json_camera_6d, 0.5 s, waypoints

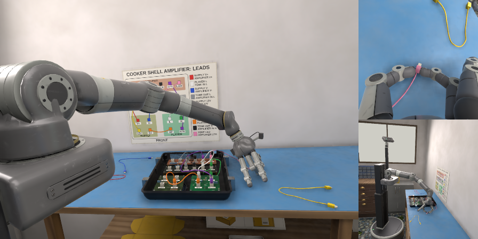R 369 233 881, 55 82 -14, -47 16 -87, 8, tips 0 -19 157, 30 118 163, 0 13 158, -30 127 155. Base. Camera 437, -8 -98 -19
{"arm": {"position": [0.369, 0.233, 0.881], "rotation": [0.691, -0.544, -0.477, -0.471, 0.162, -0.867], "gripper": 0.008, "thumb": [0.000, -0.019, 0.157], "index": [0.030, 0.118, 0.163], "middle": [0.000, 0.013, 0.158], "ring": [-0.030, 0.127, 0.155]}, "base": [0.000, 0.000, 0.000]}

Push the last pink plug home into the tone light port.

{"arm": {"position": [0.369, 0.227, 0.879], "rotation": [0.685, -0.546, -0.483, -0.468, 0.179, -0.866], "gripper": 0.000, "thumb": [0.000, -0.013, 0.155], "index": [0.030, 0.112, 0.168], "middle": [0.000, 0.005, 0.156], "ring": [-0.030, 0.120, 0.162]}, "base": [0.000, 0.000, 0.000]}
